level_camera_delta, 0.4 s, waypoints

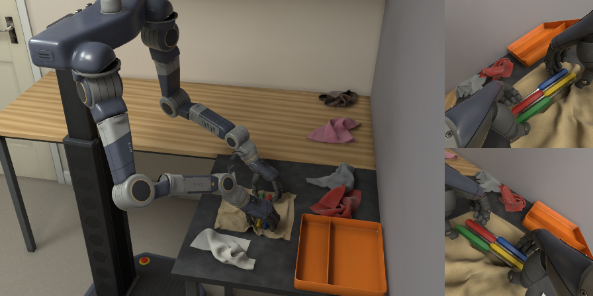R 115 1111 1285, 9 98 18, 99 -7 -7, 52, tips 15 13 124, 21 80 125, 4 80 125, -12 80 122, -28 82 109. L 140 1111 1420, 0 98 -20, -94 7 34, 52, tips 15 -13 125, 21 -80 125, 4 -81 126, -13 -81 122, -27 -83 109. Base. Camera 1129, -1 54 84, 100 1 0

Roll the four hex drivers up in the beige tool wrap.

R500500500500500500519t500491500i500510500m500511500r500511500l500508500 L500500500500500500520t500510500i500490500m500490500r500490500l500493500 B500500500
